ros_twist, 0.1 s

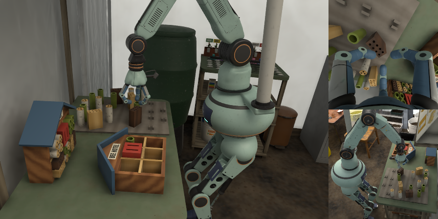R 410 86 125, -2 0 -100, 16 99 0, 36, tips 0 -26 133, 23 13 133, -23 13 133. Base. Camera 407 1110 581, -11 -90 -43, -99 9 7

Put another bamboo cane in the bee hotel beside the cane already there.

twist: {linear: {x: -0.014, y: -0.203, z: -0.026}, angular: {x: 0.00, y: -0.03, z: -0.04}}
gripper: {position: 0.036}
thumb: {thumb_x: 0.000, thumb_y: 0.000, thumb_z: 0.000}
index: {index_x: 0.000, index_y: 0.000, index_z: 0.000}
middle: {middle_x: 0.000, middle_y: 0.000, middle_z: 0.000}
cmd_vel: {linear: {x: 0.000, y: 0.000}, angular: {z: 0.00}}
